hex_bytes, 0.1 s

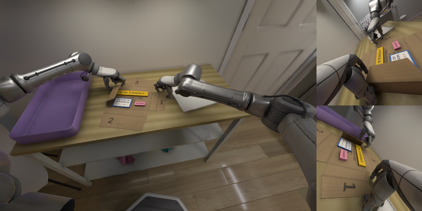R 25 518 547, -13 99 10, -79 -17 59, 30, tips 14 19 123, 16 83 124, 7 47 81, -11 43 72. L -243 502 586, 11 99 5, -91 12 -38, 25, tips 15 -24 123, 17 -83 124, 7 -47 80, -11 -44 71. Base. Head 7 48. Camera 527, 0 75 66, 100 0 0

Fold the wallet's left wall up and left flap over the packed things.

800800800800800800BB08008008008008008008008008008008008007FD80E849800800800BA37F4817800800800800800800800800800800800800800800800
